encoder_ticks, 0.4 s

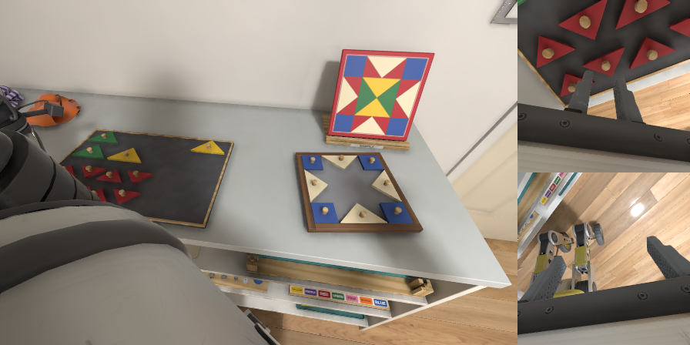R joints -7 106 33 133 -61 96 -130, 274 -296 1059, 0 0 -100, 0 -100 0, 110. L joints 95 135 -100 95 -94 84 -47, 60 644 873, 0 0 -100, -11 -99 0, 29. Torso joints 380. Base. Head 39 47. Camera 102 50 1252, 53 43 -74, 63 -78 0
1971,3259,2418,3560,1358,3144,573,110,3124,3587,913,3125,984,3003,1518,29,380,0,0,2048,2492,2587

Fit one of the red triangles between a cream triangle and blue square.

1970,3259,2417,3560,1356,3144,573,110,3147,3560,885,2954,985,2981,1365,29,381,0,0,2048,2491,2587
